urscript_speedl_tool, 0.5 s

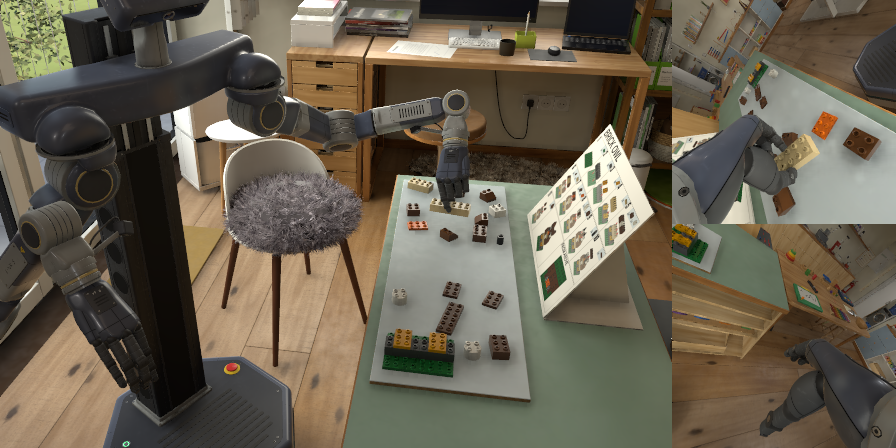R -332 707 763, 0 100 0, 76 0 -64, 96, tips 15 -12 123, 21 106 124, 4 106 125, -13 107 122, -28 104 102. L 276 771 1380, 18 98 -6, 34 0 94, 15, tips 15 -25 124, 15 -66 125, 7 -44 68, -10 -40 60, -21 -40 54. Base. Camera 1601, 0 51 86, 100 0 0

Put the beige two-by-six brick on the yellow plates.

speedl(in_tool([0.000, 0.000, 0.000, 0.00, 0.00, 0.00]), a=5) # right
rq_move(0) # right
set_thumb([0.000, 0.000, 0.000]) # right
set_index([0.000, 0.000, 0.000]) # right
set_middle([0.000, 0.000, 0.000]) # right
set_ring([0.000, 0.000, 0.000]) # right
set_little([0.000, 0.000, 0.000]) # right
speedl(in_tool([-0.029, -0.267, -0.035, -0.03, 0.00, -0.08]), a=5) # left
rq_move(254) # left
set_thumb([0.000, 0.000, 0.000]) # left
set_index([0.000, 0.000, 0.000]) # left
set_middle([0.000, -0.002, -0.006]) # left
set_ring([0.000, -0.003, -0.005]) # left
set_little([-0.002, -0.001, -0.005]) # left
set_base([0.000, 0.000, 0.000])
